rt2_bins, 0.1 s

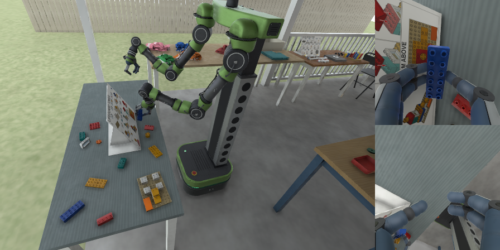R 550 -438 222, 0 0 -100, -76 -65 0, 30, tips 0 -24 130, 12 23 131, -12 23 130. L 543 -90 78, 47 -28 -84, -87 2 -50, 25, tips 0 19 144, 12 -23 146, -12 -23 146. Base. Camera 604 980 879, -28 -71 -65, -95 31 8

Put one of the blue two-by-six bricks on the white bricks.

0 128 128 128 128 128 128 193 128 128 128 128 128 128 128 128 128 123 144 129 121 143 157 235 128 128 128 128 128 128 128 128 128 128 128 128
